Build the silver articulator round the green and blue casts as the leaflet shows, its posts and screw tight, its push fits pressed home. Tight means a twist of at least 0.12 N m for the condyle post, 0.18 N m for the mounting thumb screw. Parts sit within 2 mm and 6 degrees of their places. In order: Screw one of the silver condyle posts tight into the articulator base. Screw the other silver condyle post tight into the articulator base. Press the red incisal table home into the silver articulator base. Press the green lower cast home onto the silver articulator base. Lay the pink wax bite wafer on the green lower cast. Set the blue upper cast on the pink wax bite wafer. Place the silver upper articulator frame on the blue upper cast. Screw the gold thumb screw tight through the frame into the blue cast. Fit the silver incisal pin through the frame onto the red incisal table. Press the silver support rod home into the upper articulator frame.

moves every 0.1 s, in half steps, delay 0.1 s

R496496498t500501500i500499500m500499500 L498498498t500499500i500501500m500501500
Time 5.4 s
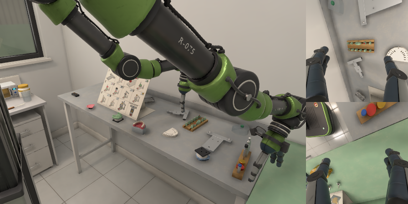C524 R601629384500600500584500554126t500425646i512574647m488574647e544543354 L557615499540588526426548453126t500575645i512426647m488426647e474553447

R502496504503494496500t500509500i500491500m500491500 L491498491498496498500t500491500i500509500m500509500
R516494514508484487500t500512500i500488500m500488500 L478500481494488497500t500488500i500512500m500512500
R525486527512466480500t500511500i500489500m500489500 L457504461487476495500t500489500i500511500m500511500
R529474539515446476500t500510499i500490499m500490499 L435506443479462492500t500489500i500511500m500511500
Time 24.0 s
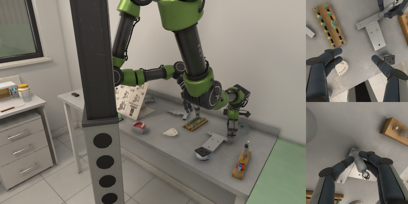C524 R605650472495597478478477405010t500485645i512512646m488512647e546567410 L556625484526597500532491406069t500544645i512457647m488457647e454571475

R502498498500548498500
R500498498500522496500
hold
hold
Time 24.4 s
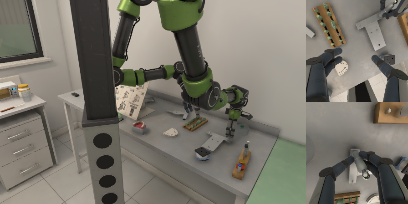C524 R605650472489598481452478415010t500485645i512512646m488512647e545567409 L556625484526597500532491406069t500544645i512457647m488457647e454571475

hold
R500500498500498500500t500506498i500495498m500494497
R498500500500492500500t500502499i500498499m500498499
R498498500496476502500t500499500i500501500m500501500
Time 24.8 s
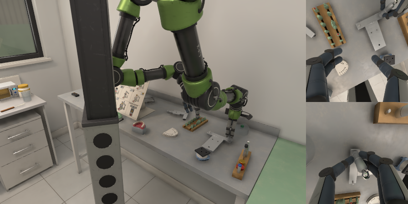C524 R605650472490598481453478415011t500485645i512513646m488513646e544567409 L556625484526597500532491406069t500544645i512457647m488457647e454571475

R496498502492452503500t500498500i500502500m500502500
R496498500492420503500t500496500i500503500m500503500
R494498501494390501500t500496500i500504500m500504500
R492496499498372500500t500494501i500506500m500508500
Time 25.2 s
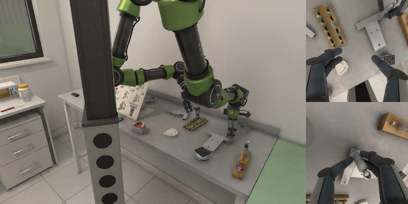C524 R605650473496597474484474405016t500482645i512516647m488515647e546566411 L556625485526597500532491406069t500544645i512457647m488457647e454571475

R490498497500364500500t500497501m500506500
R491498495502364502500
R493498495500364502500t500499500
R495498495500364502500
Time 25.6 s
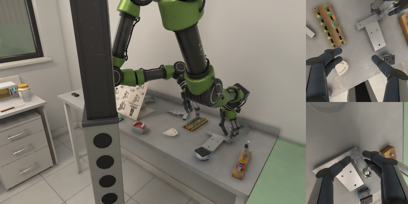C524 R604650472517596479558473423026t500478646i512521647m488521647e547565412 L556625485526596500532491406069t500544645i512457647m488457647e454571475

R495498495500364502500
R497498492500364502500
R497498490500364502500
R499500490500364500500
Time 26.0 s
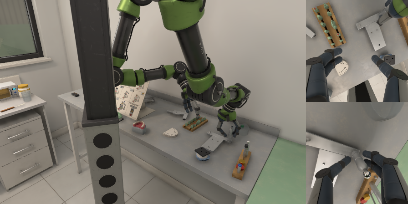C524 R604650472526596498596474491027t500477645i512521647m488522647e548564413 L556625485526597500532491406069t500544645i512457647m488457647e454571475

R499500492500364500500
R501498492498364500500
R501498494498362500500
R503498496498362500500
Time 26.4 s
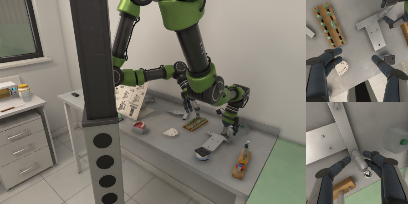C524 R604650471519596518571473565027t500477645i512521647m488522647e549564413 L556625484526596500532491406069t500544645i512457647m488457647e454571475

R503498496498364500500
R506498497500364500500
R504498498500364500500
R504498500500364498500
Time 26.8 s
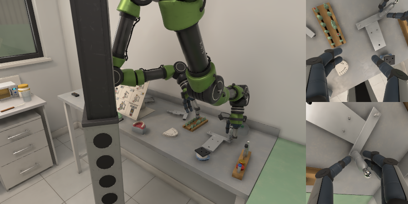C524 R605650471499596527499473596027t500477645i512521647m488522647e549564414 L556625485526597500532491406069t500544645i512457647m488457647e454571475

R504498500500364498500
R504500502500362498500
R502500504500362498500
R502500504500364498500
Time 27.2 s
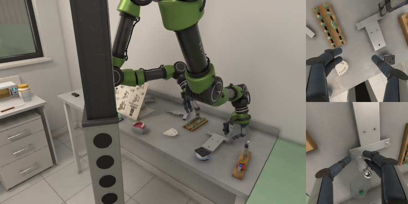C524 R606650471480596517428473564027t500477645i512521647m488522647e548564413 L556625484526597500532491406069t500544645i512457647m488457647e454571475

R500498504500368498500
R500498504500388498500
R500498502502412498500
R500498502502448498500
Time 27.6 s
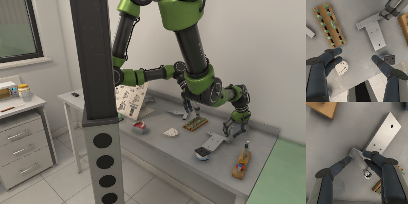C524 R606650472474596498404474497027t500477645i512521647m488522647e547565413 L556625485526597500532491406069t500544645i512457647m488457647e454571475

hold
hold
hold
R498498496500500500500
hold
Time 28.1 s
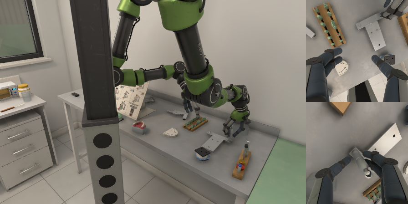C524 R606650472475597495405474481027t500477645i512521647m488522647e546565412 L556625485526597500532491406069t500544645i512457647m488457647e454571475

hold
R498500498
hold
Rt500505500i500495500m500495500
R498498498500504500500
Ri500495500m500495500
R498498498500506500500t500505500i500495500m500495500
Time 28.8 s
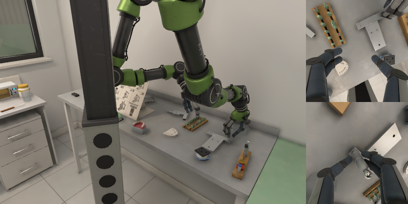C524 R606650472475597495405474482020t500481645i512518647m488518647e546565412 L556625485526597500532491406069t500544645i512457647m488457647e454571475

R498498498500506500500t500505500i500495500m500495500
R498498498500506500500t500505500i500495500m500495500
R500498498500516500500t500501500i500499500m500499500
R500500496500536500500t500504498i500497498m500497498
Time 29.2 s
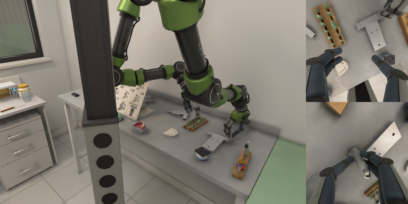C524 R606650472475597496404474486013t500485646i512514647m488515647e546565412 L556625485526597500532491406069t500544645i512457647m488457647e454571475

R499500494500568500500t500507496i500494497m500494497
R497500492500598500500t500508496i500493497m500493497
R497498490500620500500t500507497i500494498
R495498491500632500500
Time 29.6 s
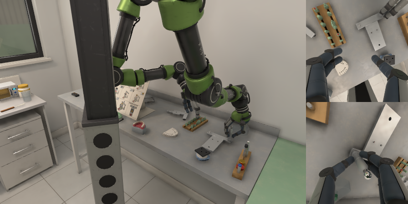C524 R606650471475596507408474528011t500485645i512513646m488514646e547565412 L556625485526597500532491406069t500544645i512457647m488457647e454571475

R493498493500636500500t500508497i500494498
R493498493498636500500t500509497m500493498
R491498495498634500500
R491498495498634500500
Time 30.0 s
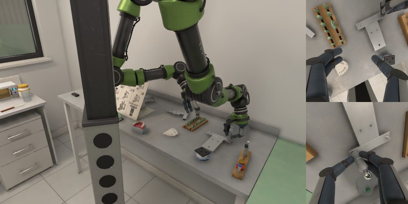C524 R605650471488596524458474587011t500486645i512513646m488514646e547565413 L556625484526597500532491406069t500544645i512457647m488457647e454571475

R492498497500634500500
R492498499500636500500
R492498501500636502500
R492498501500636502500
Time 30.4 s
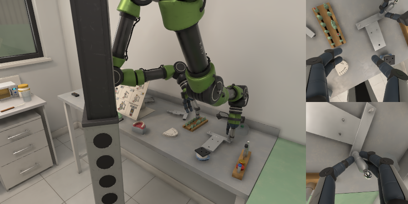C524 R604650471510596525535473590011t500486645i512513646m488514647e548564414 L556625484526597500532491406069t500544645i512457647m488457647e454571475

R494498503500634502500
R495498505500634502500
R497498504500634500500
R497498504500636500500
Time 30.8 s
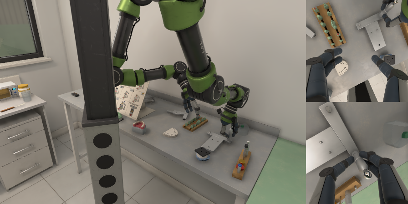C524 R604650471524597510590474536011t500486645i512513646m488514647e549564414 L556625484526597500532491406069t500544645i512457647m488457647e454571475

R498498504500636500500
R501498506502636500500
R502498504502636500500
R502498504502636500500
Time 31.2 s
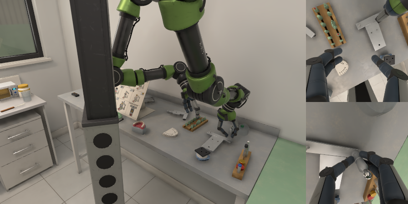C524 R604650472524596488587473458011t500486645i512513646m488514647e549564413 L556625485526597500532491406069t500544645i512457647m488457647e454571475

R504498503502636500500
R504498502502634500500
R504498502502634500500
R506498499502634498500
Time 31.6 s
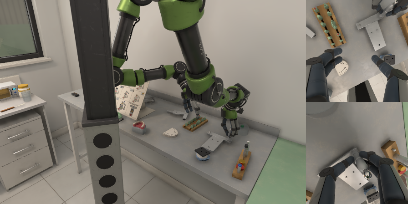C524 R605650473507596475528473408011t500486645i512513646m488514647e548565412 L556625485526597500532491406069t500544645i512457647m488457647e454571475

R504498500502622498500
R504498498502600498500
R502498498502570500500
R500498500500538500500
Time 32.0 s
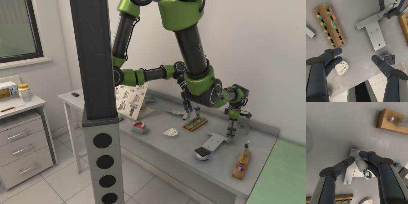C524 R605650473490597476462474411011t500486645i512513646m488514647e547566411 L556625485526597500532491406069t500544645i512457647m488457647e454571475

hold
R498498500
hold
hold
R498498498500496500500t500507498m500493497
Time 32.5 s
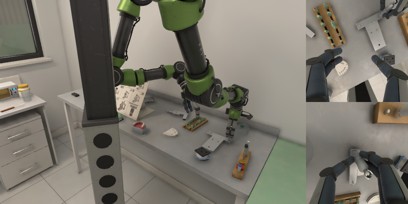C524 R606650473487597477452474416011t500486645i512514646m488514647e547565412 L556625484526597500532491406069t500544645i512457647m488457647e454571475

R498498498500492500500t500503499i500497499m500497499
R496498498500476500500t500499500i500501500m500501500
R494498499500454500500t500498500i500502500m500502500
R492498499500418500500t500497500i500503500m500503500
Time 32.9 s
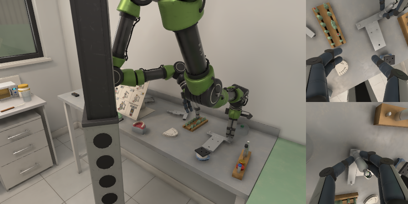C524 R605650473489597476460474412013t500485645i512515647m488515647e547566412 L556625484526597500532491406069t500544645i512457647m488457647e454571475

R492498499500390500500t500496500i500504500m500504500
R492498499500372500500t500494500i500506500m500506500
R492498497502366500500
R492500497502364502500i500503500
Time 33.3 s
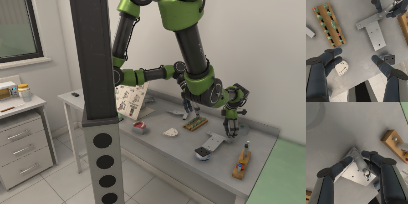C524 R605650472507596474522473406023t500480645i512520647m488519647e547565412 L556625485526597500532491406069t500544645i512457647m488457647e454571475

R493500495500362502500
R495498495500362502500
R495498493500364502500
R497498492500364502500
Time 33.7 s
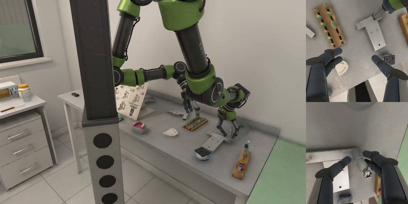C524 R604650472523596488585474454027t500477645i512521647m488521647e548565412 L556625485526597500532491406069t500544645i512457647m488457647e454571475

R497498492500364500500
R499498492500364500500
R499498492500364500500
R501498492498364500500
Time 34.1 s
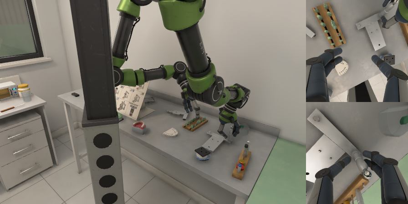C524 R604650471525596509591473531027t500477645i512521647m488521647e549564413 L556625485526597500532491406069t500544645i512457647m488457647e454571475

R501498492498364500500
R503498494498364500500
R503500496498364500500
R506500497498364500500
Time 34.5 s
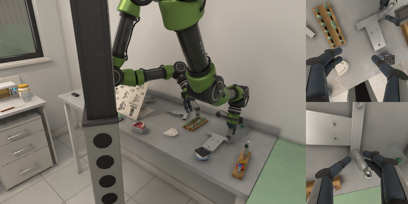C524 R605650471510596524539474588027t500477645i512521647m488521647e549564414 L556625485526597500532491406069t500544645i512457647m488457647e454571475

R504498500500362500500
R504498500500362500500
R504498500500364498500
R504498502500364498500
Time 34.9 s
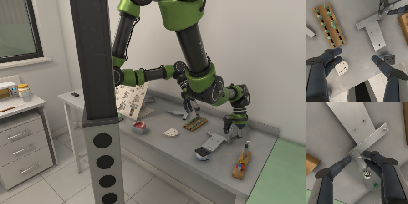C524 R605650471488596524460473588027t500477645i512521647m488521647e548564414 L556625485526597500532491406069t500544645i512457647m488457647e454571475

R502498504500364498500
R502498504500364498500
R500500504500368498500
R500500504502386498500
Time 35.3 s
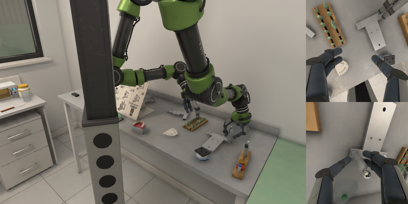C524 R606650471474596507408473530027t500477645i512521647m488521647e547565413 L556625485526597500532491406069t500544645i512457647m488457647e454571475

R500498504502412498500
R500498500502448498500
hold
R498500498500494500500
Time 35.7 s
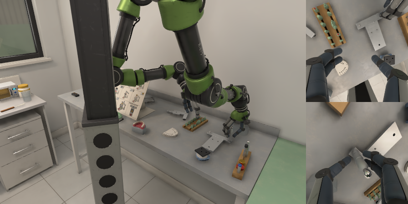C524 R606650472475597495405474482027t500477645i512521647m488521647e547565412 L556625485526597500532491406069t500544645i512457647m488457647e454571475

hold
R498498498
Rt500504500i500495500m500495500
R498498498500502500500
R498498496500504500500t500504500i500495500m500495500
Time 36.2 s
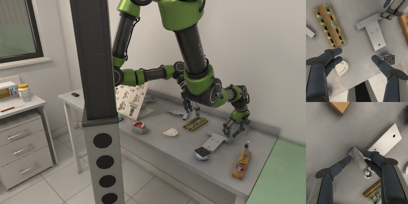C524 R606650472475597495405474482026t500478645i512521647m488521647e547565412 L556625485526597500532491406069t500544645i512457647m488457647e454571475

R498498496500506500500t500504500i500495500m500494500
Rt500504500i500495500m500495500
R500498498500506500500t500504500i500495500m500494500
R500498498500508500500t500502500i500494499m500499499
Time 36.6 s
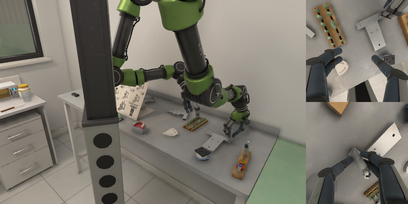C524 R606650472474597495405474484015t500483645i512515647m488515647e546565412 L556625485526597500532491406069t500544645i512457647m488457647e454571475

R500498498500526500500t500503499i500497499m500496499
R500498496500550500500t500506497i500495497m500494497
R497498494500584500500t500508497i500494497m500492497
R497498492500612500500t500505498i500496498m500493497
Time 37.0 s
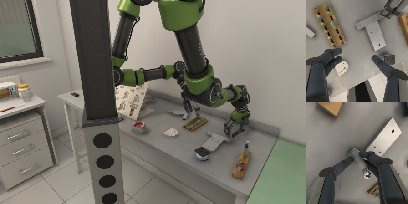C524 R606650472474597499404474498012t500484645i512513647m488514647e547565412 L556625485526597500532491406069t500544645i512457647m488457647e454571475

R497498492500628500500m500494498
R495498493500634500500t500506498
R493498493500636498500i500495498m500493497
R493498493498636500500t500508497m500492497
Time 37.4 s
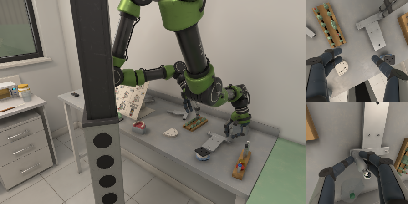C524 R606650471479596517426473562011t500485645i512513646m488514647e547565413 L556625485526597500532491406069t500544645i512457647m488457647e454571475

R491498495498634500500i500494498
R492498497498634502500
R492498497500634500500
R492498499500636500500
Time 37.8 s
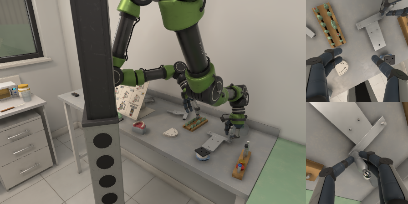C524 R605650471499597526496474596011t500485645i512512646m488513647e548564414 L556625485526597500532491406069t500544645i512457647m488457647e454571475

R492498501500636500500
R492498501500636502500
R492498503500634502500
R494498503500634502500
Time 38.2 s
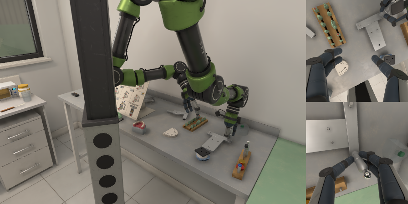C524 R604650471519596519568473568011t500485645i512512646m488513647e549564414 L556625485526597500532491406069t500544645i512457647m488457647e454571475

R495498505500634502500
R497498504502636500500
R498498504502636500500
R498498504502636500500
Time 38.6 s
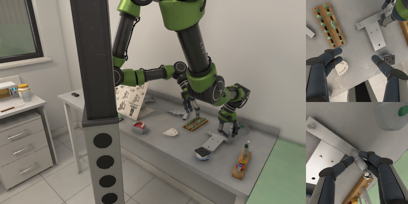C524 R604650472526596499596474497011t500485645i512512646m488513647e549564414 L556625485526597500532491406069t500544645i512457647m488457647e454571475

R500498504502636500500
R502498504500636500500
R504498502500636500500
R504498502502634498500
